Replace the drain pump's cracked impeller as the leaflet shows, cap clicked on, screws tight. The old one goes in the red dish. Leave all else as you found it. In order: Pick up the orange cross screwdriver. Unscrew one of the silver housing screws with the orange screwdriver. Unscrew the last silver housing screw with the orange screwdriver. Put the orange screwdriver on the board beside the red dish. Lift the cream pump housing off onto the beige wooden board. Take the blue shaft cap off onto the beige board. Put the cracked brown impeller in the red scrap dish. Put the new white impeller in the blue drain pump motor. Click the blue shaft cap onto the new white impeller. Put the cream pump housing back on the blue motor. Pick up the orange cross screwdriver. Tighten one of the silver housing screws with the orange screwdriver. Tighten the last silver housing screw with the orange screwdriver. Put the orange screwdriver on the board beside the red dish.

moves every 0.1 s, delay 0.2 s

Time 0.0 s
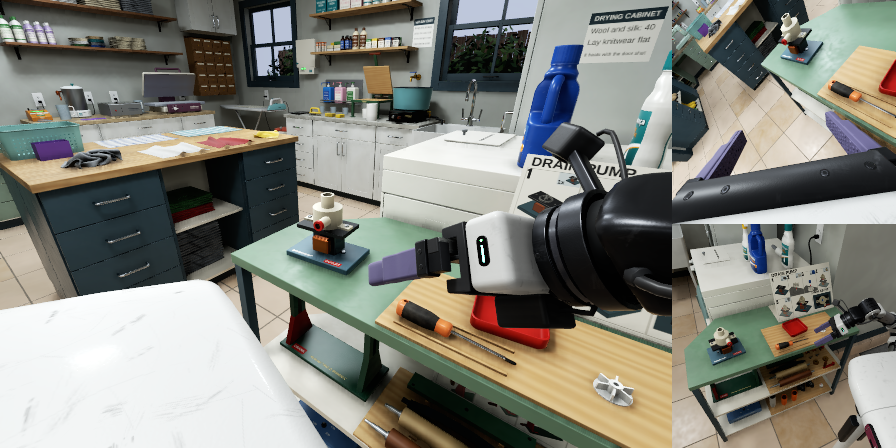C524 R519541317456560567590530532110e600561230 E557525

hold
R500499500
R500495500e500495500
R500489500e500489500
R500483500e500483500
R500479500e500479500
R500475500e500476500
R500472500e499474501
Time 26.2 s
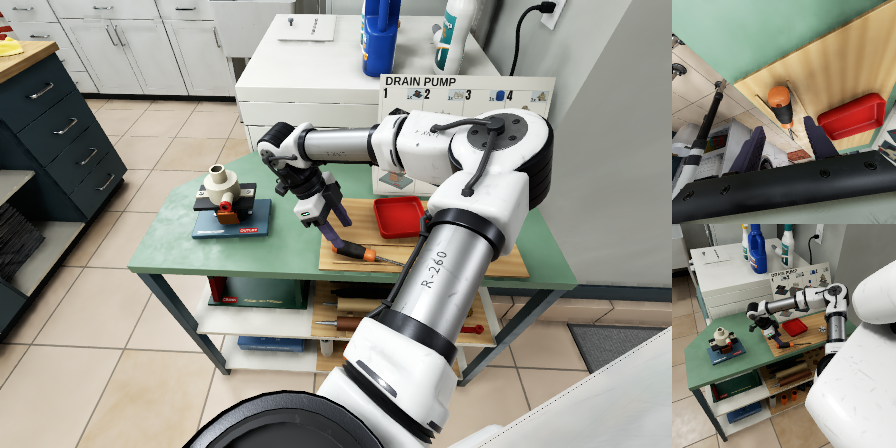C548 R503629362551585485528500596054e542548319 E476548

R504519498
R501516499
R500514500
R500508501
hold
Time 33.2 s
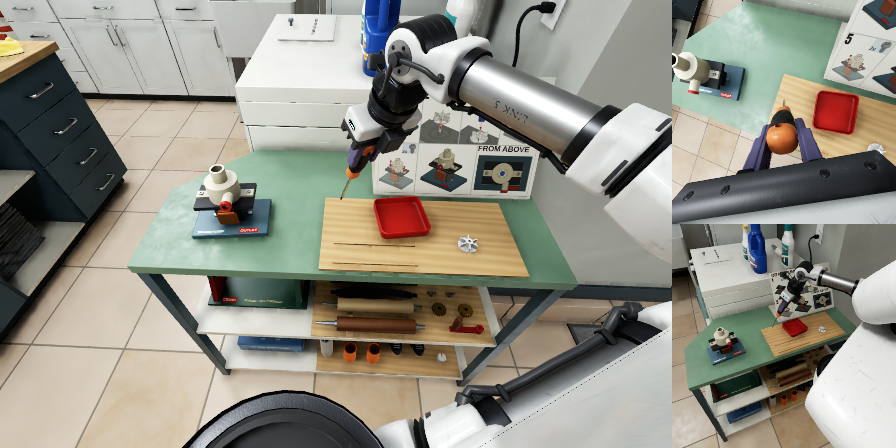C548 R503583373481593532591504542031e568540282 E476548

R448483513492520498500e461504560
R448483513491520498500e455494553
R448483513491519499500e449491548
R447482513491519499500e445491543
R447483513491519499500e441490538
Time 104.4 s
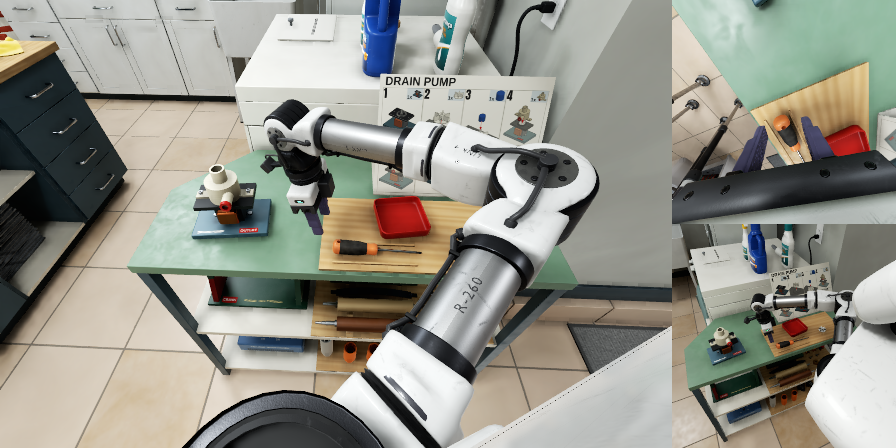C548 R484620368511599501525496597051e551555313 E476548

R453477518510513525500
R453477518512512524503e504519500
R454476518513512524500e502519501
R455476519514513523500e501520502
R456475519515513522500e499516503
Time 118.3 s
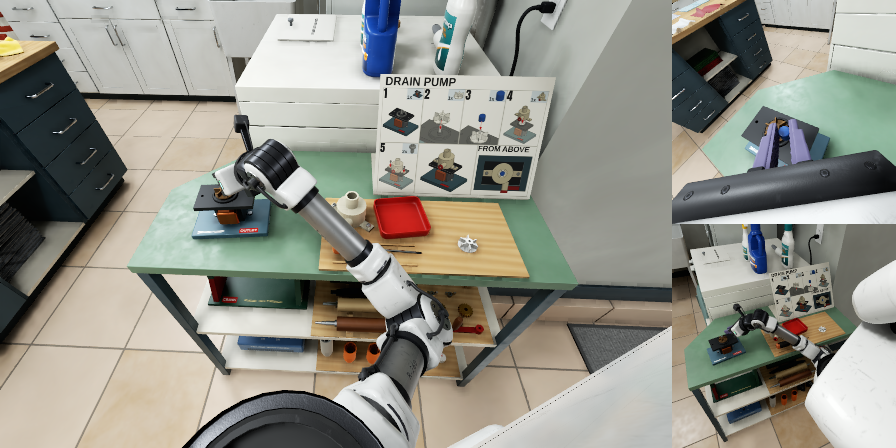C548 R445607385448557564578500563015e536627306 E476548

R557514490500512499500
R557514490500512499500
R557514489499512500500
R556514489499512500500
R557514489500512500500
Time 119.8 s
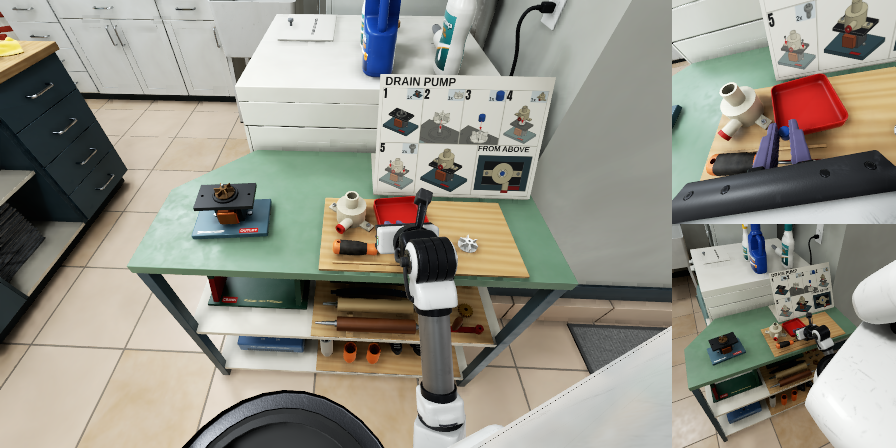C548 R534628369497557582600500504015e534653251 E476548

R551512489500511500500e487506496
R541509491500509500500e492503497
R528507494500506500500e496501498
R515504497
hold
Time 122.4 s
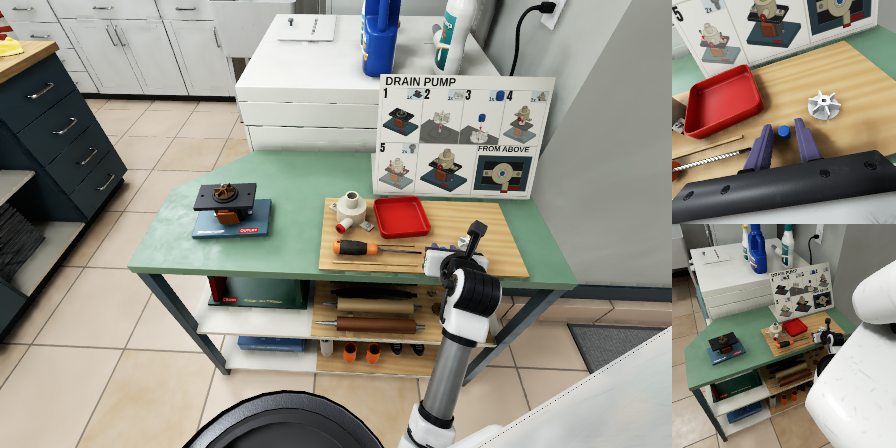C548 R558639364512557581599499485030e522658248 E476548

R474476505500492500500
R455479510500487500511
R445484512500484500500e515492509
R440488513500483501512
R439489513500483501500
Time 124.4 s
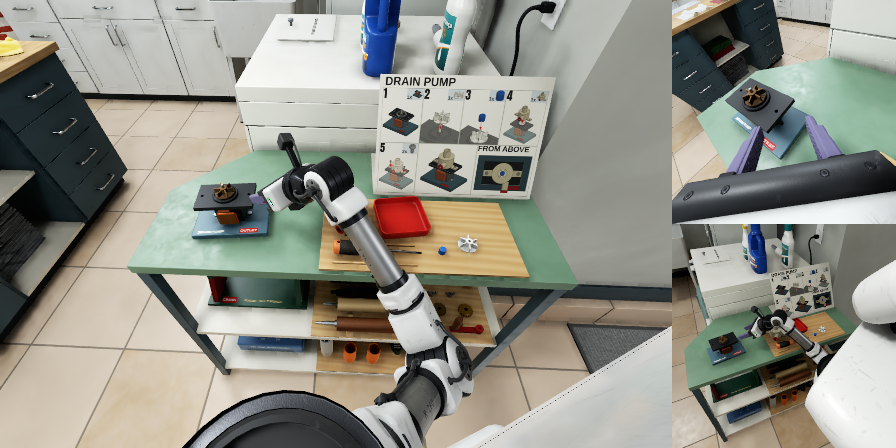C548 R451612383435557549560500580058e538630301 E476548

R465493507501490501500
R478496504501494501500
R491498502
R498499501500499500500
hold
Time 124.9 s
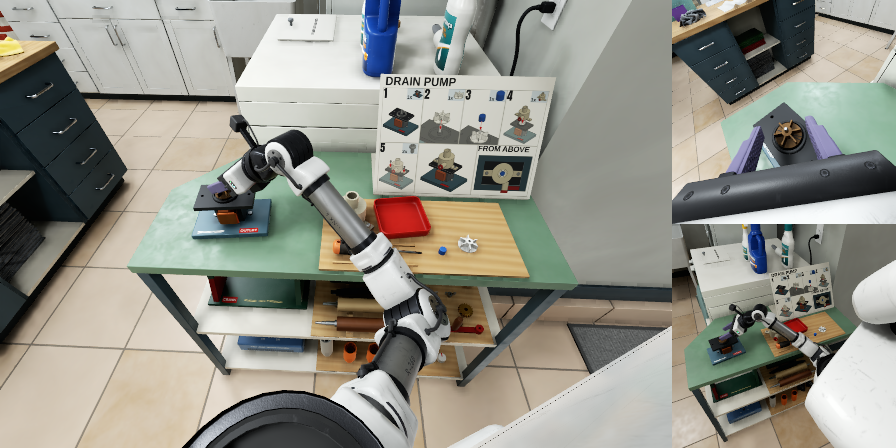C548 R431609386426557536544500590058e532623312 E476548

hold
R499505501
R497510503
R497514503
R497514502501501501500
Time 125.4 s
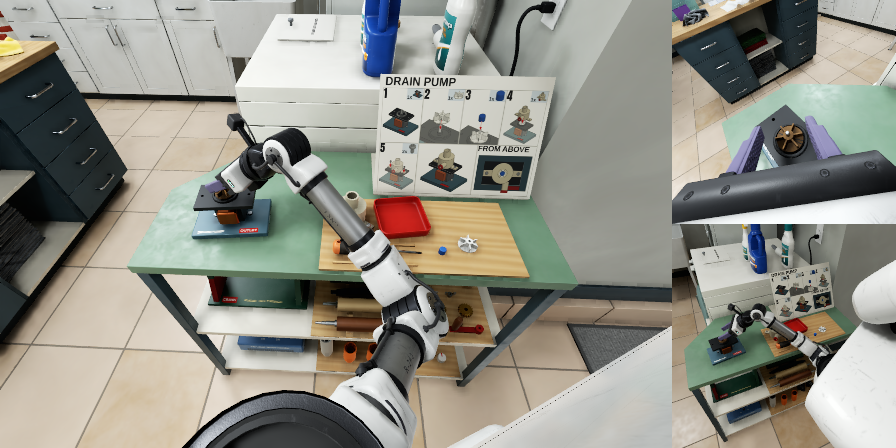C548 R431610387426557535543500590058e531623312 E476548

R499512501
R500510501500500500500
R501506501
R500503500
hold
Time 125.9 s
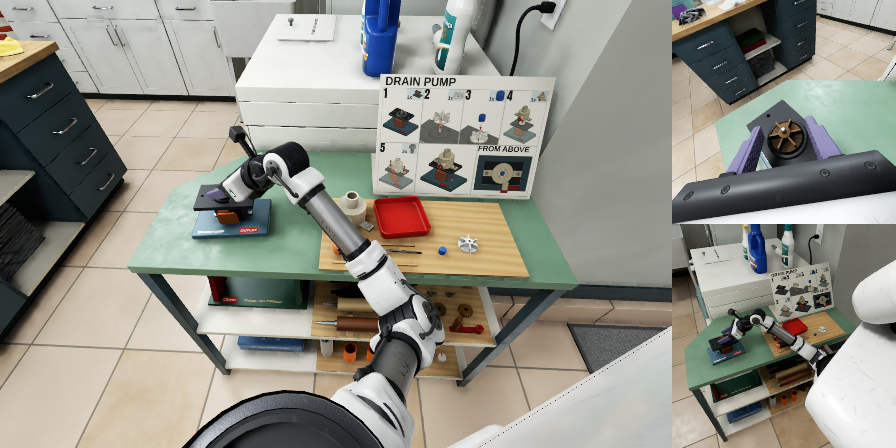C548 R430616388426556536544500590058e530627310 E476548

R500500500500500500460
R500500500500500500460
R500500500500500500460
hold
R500500500500500500460
R500500500500500500490
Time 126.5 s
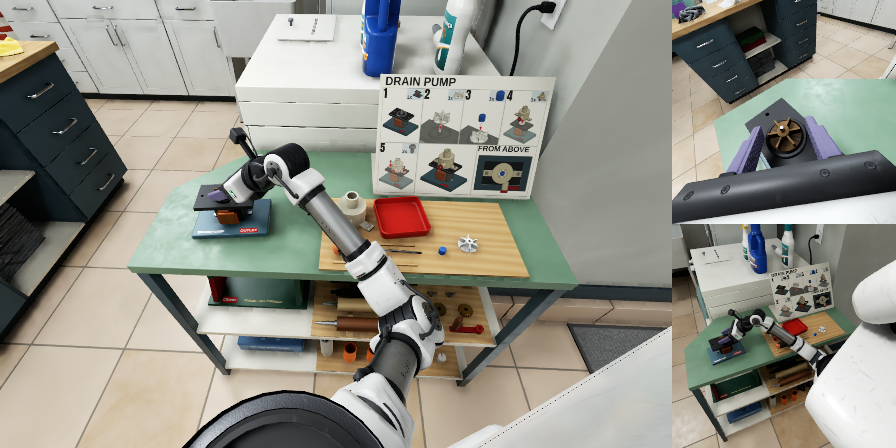C548 R430617388426556536544500590046e530627310 E476548

R500500500500500500490
R500500500500500500490
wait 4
R500491500
R500481500
R500472500
R504472500500501500500
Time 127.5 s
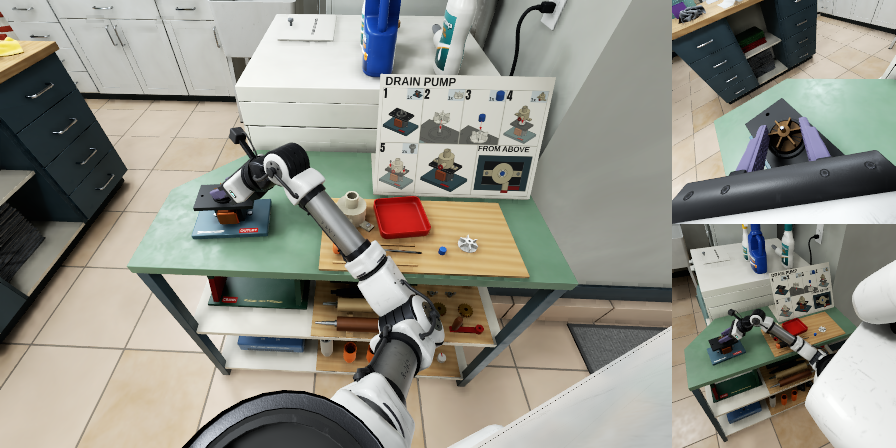C548 R430614388426556536544500590042e531625311 E476548

R522480501500506500500
R543492501500512500500
R556501501500516500500
R559506501500517500500
R560509501500517500500
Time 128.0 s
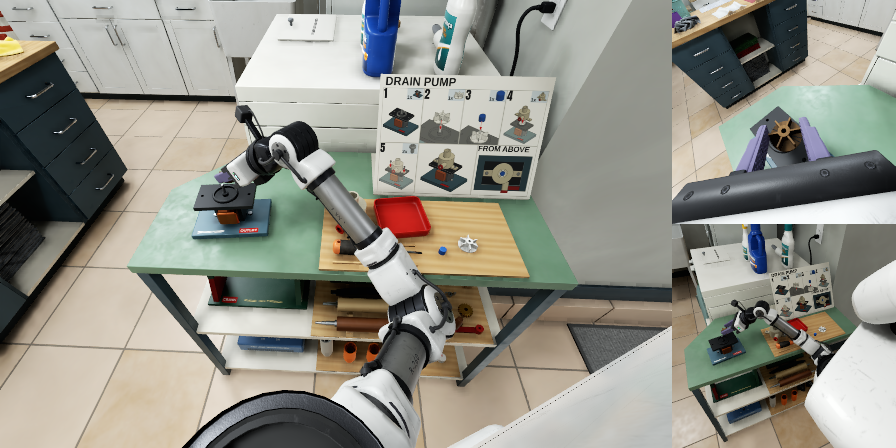C548 R442605388430556545554500584042e538623307 E476548

R560509501500517500500
R560508501499517499500
R561508500499517499500
R561508500500517500500
R561508500500517500500
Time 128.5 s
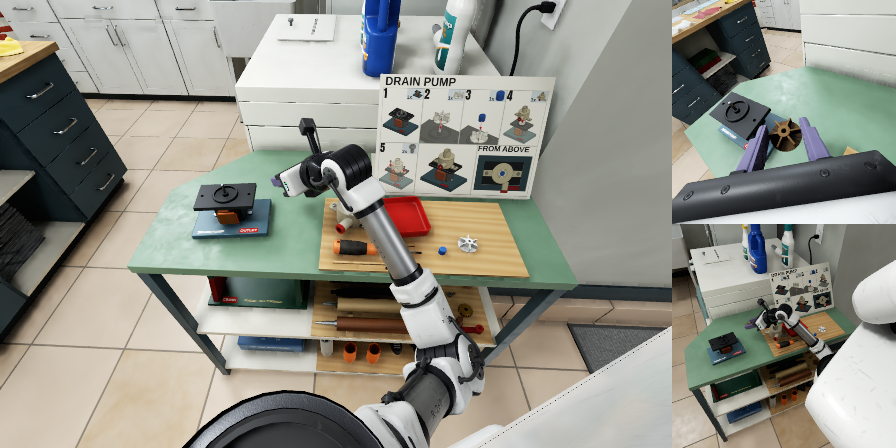C548 R473609389447556563577500564042e546632290 E476548

R561508501499518499500
R561508500499518499500
R561508499500517500500
R561508499500517500500
R561509499500517500500
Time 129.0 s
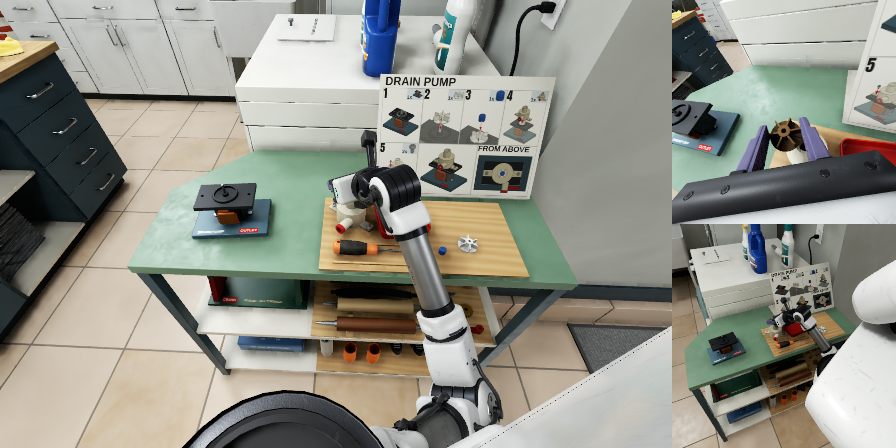C548 R505613389469557577593500537042e548637277 E476548

R559512499500517499500
R550523499500514499500
R536532499500511500500
R520532500500506500500
R508525500
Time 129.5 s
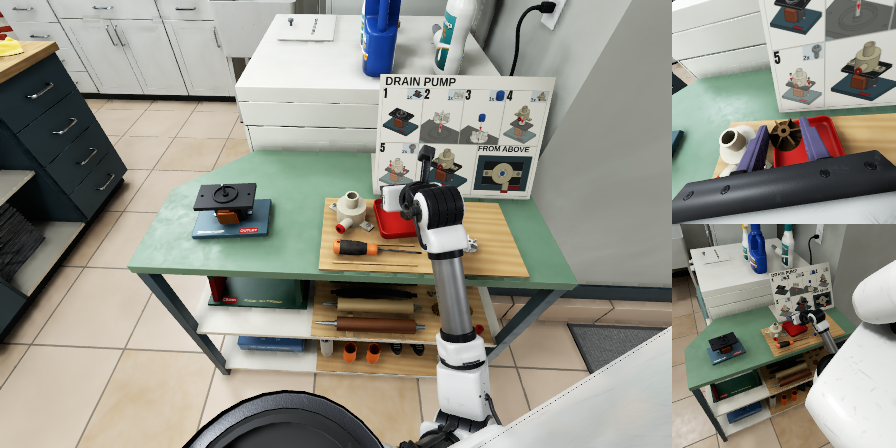C548 R534621389491556582599500511042e545643267 E476548

R501514500
R500505500500501500500
hold
hold
R500506500
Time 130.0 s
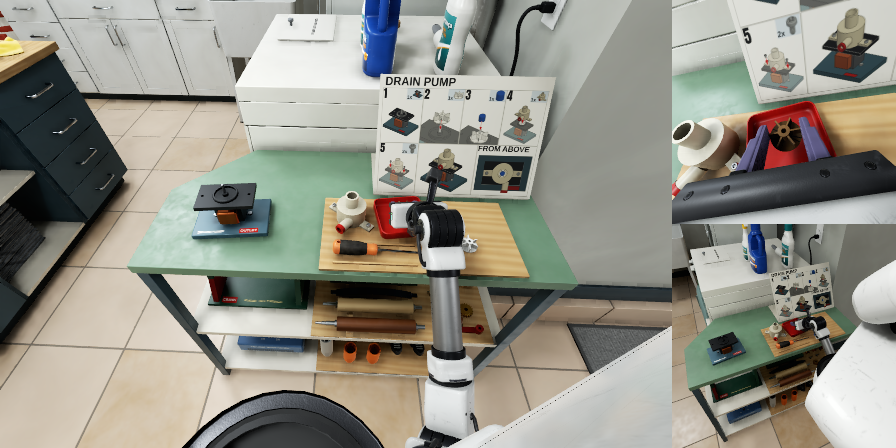C548 R537629389495556583600500506042e541647265 E476548

R499513500
R499517500
R499516500499499500500
R500513500
R500510500
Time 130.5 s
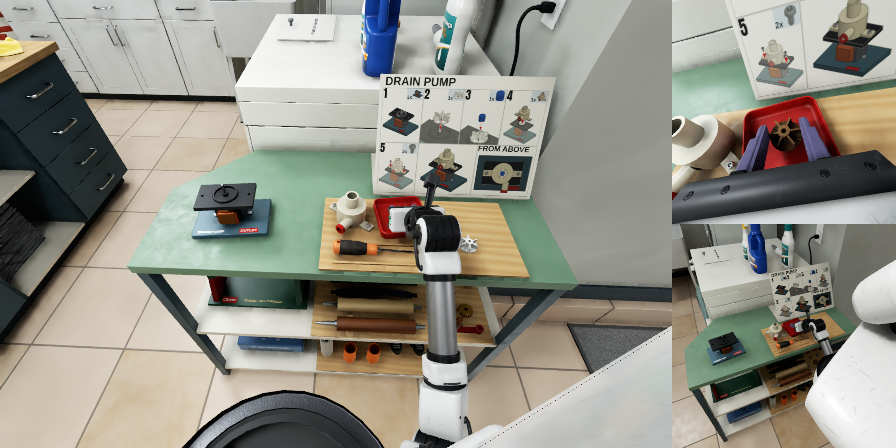C548 R537634389495556582600500506042e538649263 E476548

R500506500
hold
hold
R500503500499500500514
hold
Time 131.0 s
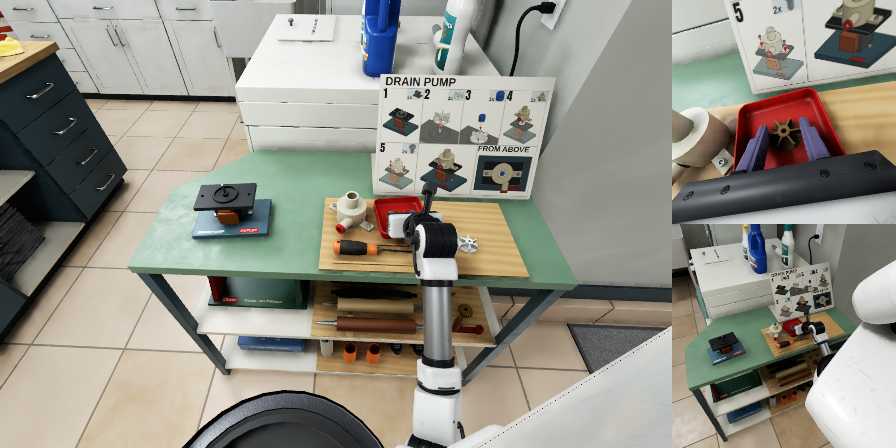C548 R537637389494556583600500507042e536650262 E476548

hold
hold
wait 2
R499497500
R499488500
R508480495500499500500e517489501
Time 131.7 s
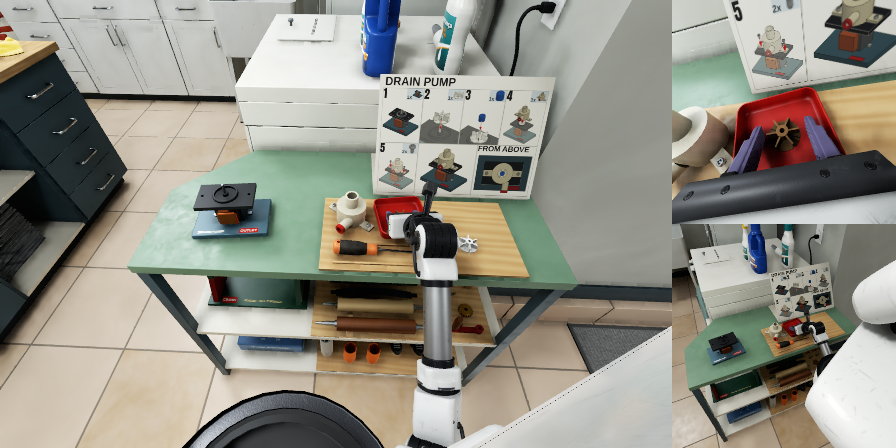C548 R537638389494556582600500507056e536650262 E476548

R523476487500495500500
R536480479500492501503
R543486474500490501500
R547490472501489500500e513492486
R548491471501488500500e507495494
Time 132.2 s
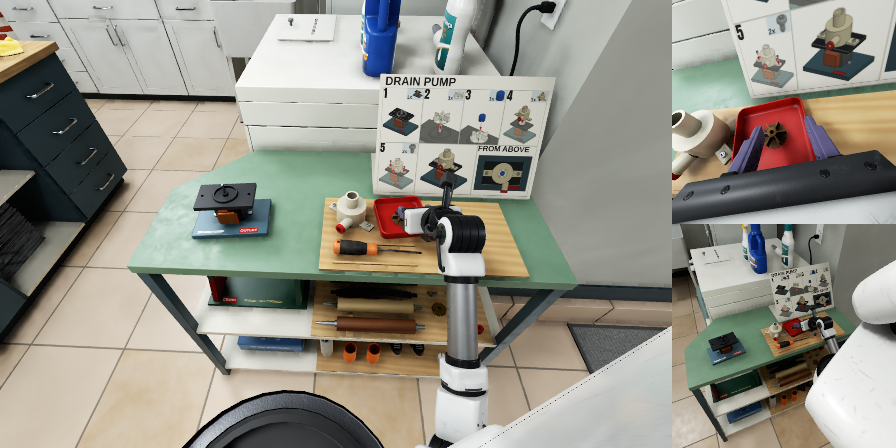C548 R547628383488557581599500515056e546644258 E476548

R545494472500488500500e504496500
R542498474500490500500e506495502
R533505480500492500500e503497502
R519514489
R507515496500498500500
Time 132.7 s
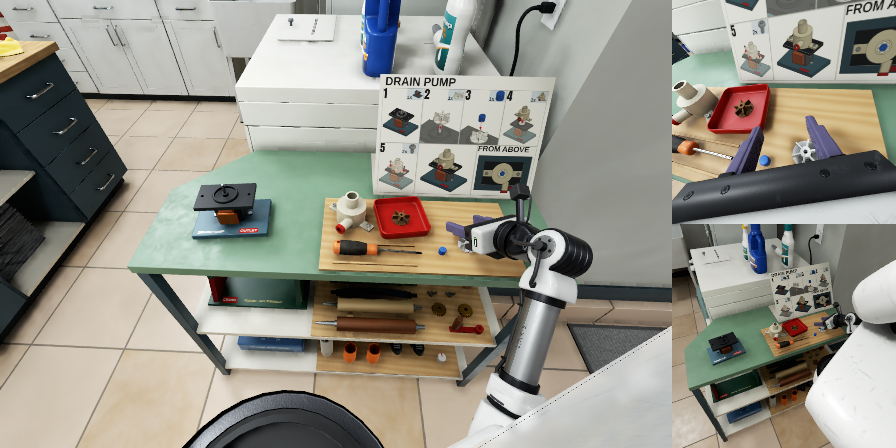C548 R571626369472557578594500533059e549642257 E476548

R501509499
R500502500
hold
hold
R499506502
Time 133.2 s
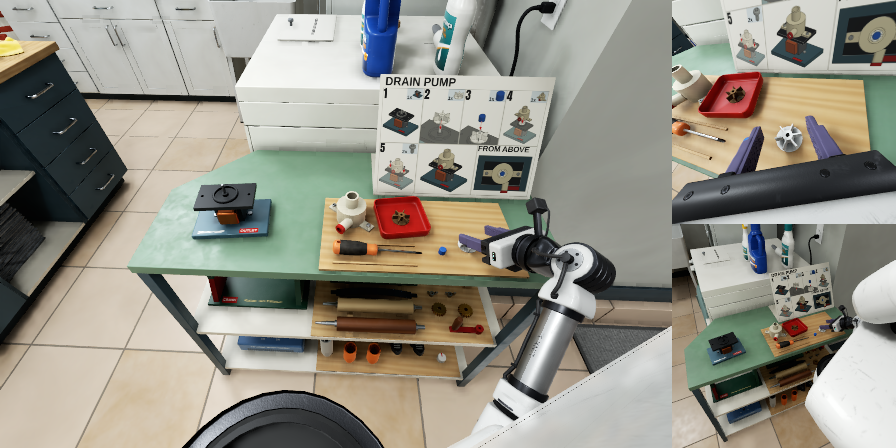C548 R574630367470557577593500536059e548643257 E476548

R498511504500501500500
R498514505
R499514504
R500514502
R500512501
R500507500
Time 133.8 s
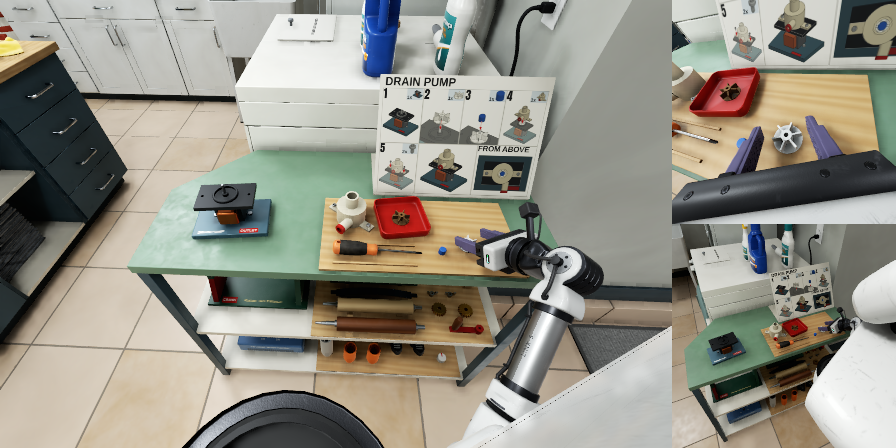C548 R573636369470557577593500536059e545645257 E476548

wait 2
R500500500500500500460
R500500500500500500460
R500500500500500500460
hold
R500500500500500500460
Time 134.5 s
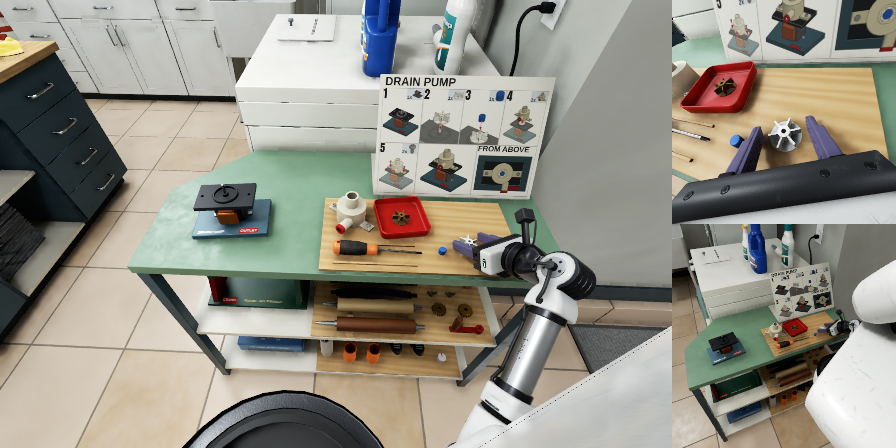C548 R573639369471557577593500536059e544646257 E476548

R500500500500500500460
R500500500500500500490
R500500500500500500490
R500500500500500500490
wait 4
R500491500
R497481500
R481476503500498500500
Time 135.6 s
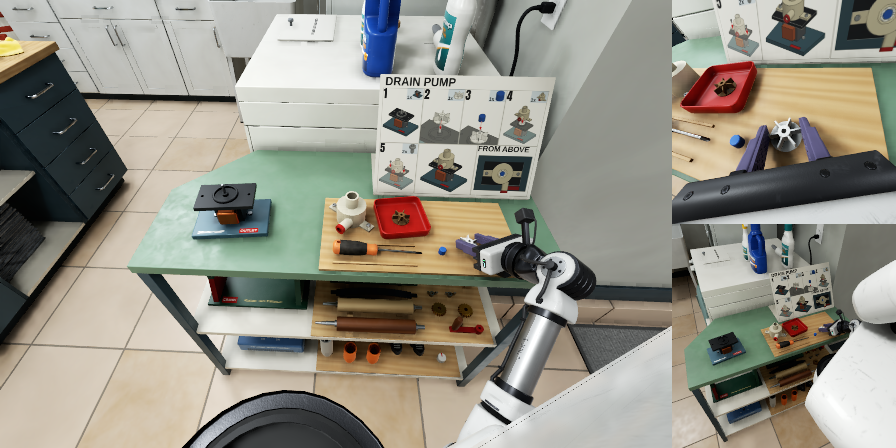C548 R573638369471557577593500536042e545645257 E476548

R463477506500497500500
R449482508500496500500
R443486509500495500500
R441488509500494500500
R441488509500494500500
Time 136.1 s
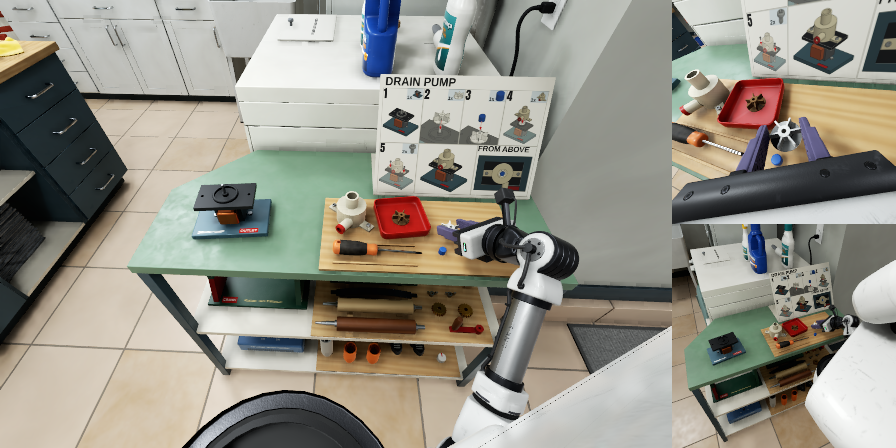C548 R554627372467557575592500540042e543646260 E476548

R442488509499495500500
R442488509499495500500
R442489508500495500500
R442488508500495500500
R442488509500495500500
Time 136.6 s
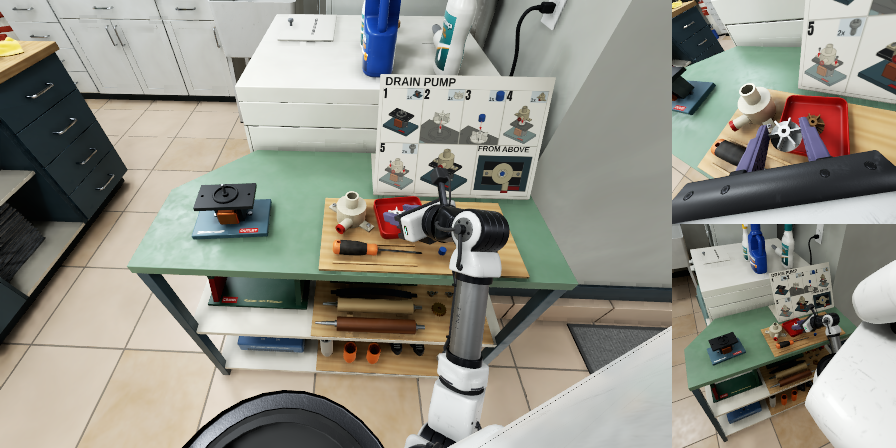C548 R524621376460557572587500549042e539647266 E476548

R442488509500495500500
R442488508500495501500
R442488508500495501500
R442488509501495500500
R442488509501495500500
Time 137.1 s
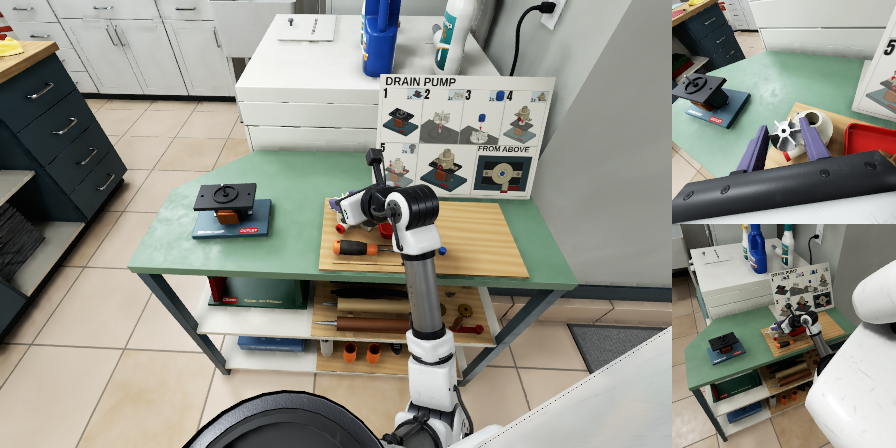C548 R493615380454557568583501556042e538645278 E476548

R442488508500495500500
R442488508500495500500
R442488509500495500500
R442488509500495500500
R442488508500495500500
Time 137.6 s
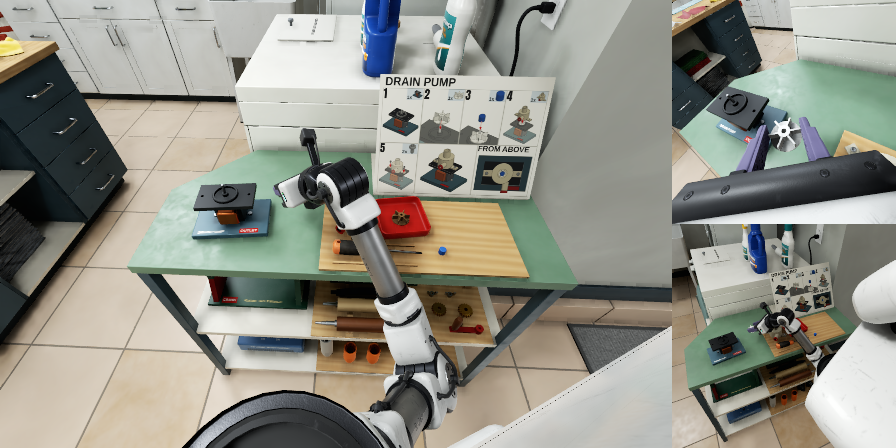C548 R463608384448557563577500563042e534637295 E476548

R443489508501496501500
R446491508501496501500
R451496507500496500500
R468506505500497500500
R485515502
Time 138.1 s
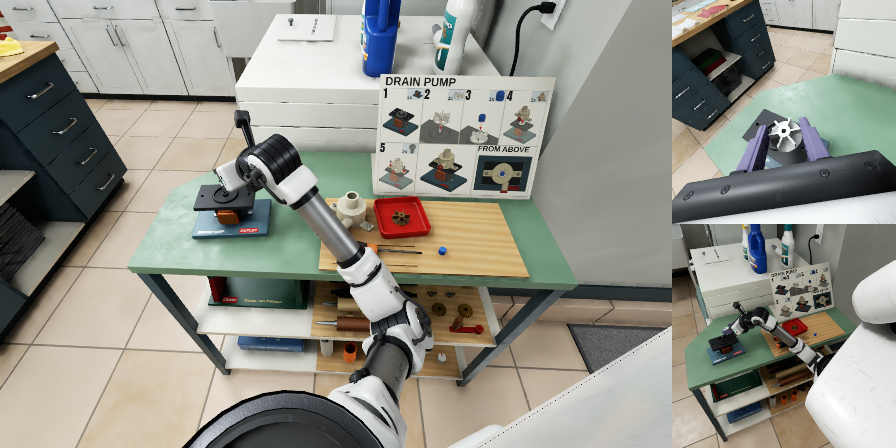C548 R434604388443557559572500569042e524628312 E476548

R496513501
hold
hold
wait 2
R500504499
R500509498500499500500
